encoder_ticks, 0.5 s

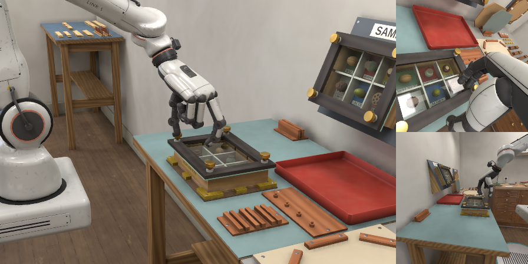R joints -8 -15 134 -55 59 67, 468 -40 129, -4 3 -100, 62 -79 -5, 80, tips 22 17 176, 33 117 178, 9 120 178, -14 57 93, -31 55 84. Torso joints 469. Base. Camera 14 -1145 555, 37 87 -33, 92 -39 1
1960,1873,3576,1418,2715,2808,80,22,17,176,33,117,178,9,120,178,-14,57,93,-31,55,84,469,0,0,2048

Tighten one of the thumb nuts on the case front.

1842,1863,3583,1458,2675,2753,43,22,35,177,34,97,178,9,97,178,-15,57,93,-30,55,84,469,0,0,2048
